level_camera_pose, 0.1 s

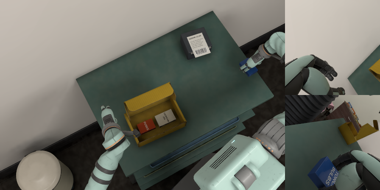R 403 1620 756, -9 98 15, -86 0 -51, 43, tips 13 10 105, 18 65 105, 3 66 105. L -193 1371 450, -9 95 30, 41 31 -86, 27, tips 13 -20 104, 17 -59 105, 4 -59 105. Base. Camera 2469, -5 93 36, 100 5 0
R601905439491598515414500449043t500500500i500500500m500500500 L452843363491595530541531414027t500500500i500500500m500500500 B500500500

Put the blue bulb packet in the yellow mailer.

R599900438492598516412500453028t501517498i500491499m500493499 L452843363492595530541531414026i500499500
